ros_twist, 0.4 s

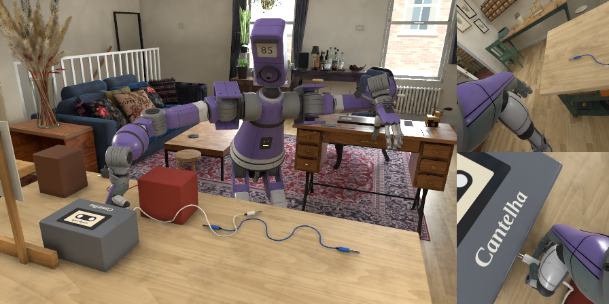R 497 -580 30, 45 44 -78, -40 -68 -61, 0, tips 17 36 105, 18 57 108, 6 45 63, -10 42 56. L 399 347 242, 0 0 -100, -100 0 0, 96, tips 15 12 123, 21 -106 124, 4 -106 125, -13 -107 122. Base. Camera 1551 -389 646, -93 13 -34, 14 99 0

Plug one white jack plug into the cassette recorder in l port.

right_twist: {linear: {x: 0.029, y: -0.017, z: 0.001}, angular: {x: 0.00, y: 0.00, z: 0.00}}
right_gripper: {position: 0.000}
right_thumb: {thumb_x: 0.000, thumb_y: 0.000, thumb_z: 0.000}
right_index: {index_x: 0.000, index_y: 0.000, index_z: 0.000}
right_middle: {middle_x: 0.000, middle_y: 0.000, middle_z: 0.000}
right_ring: {ring_x: 0.000, ring_y: 0.000, ring_z: 0.000}
left_twist: {linear: {x: 0.000, y: 0.000, z: 0.000}, angular: {x: 0.00, y: 0.00, z: 0.00}}
left_gripper: {position: 0.096}
left_thumb: {thumb_x: 0.000, thumb_y: 0.000, thumb_z: 0.000}
left_index: {index_x: 0.000, index_y: 0.000, index_z: 0.000}
left_middle: {middle_x: 0.000, middle_y: 0.000, middle_z: 0.000}
left_ring: {ring_x: 0.000, ring_y: 0.000, ring_z: 0.000}
cmd_vel: {linear: {x: 0.000, y: 0.000}, angular: {z: 0.000}}
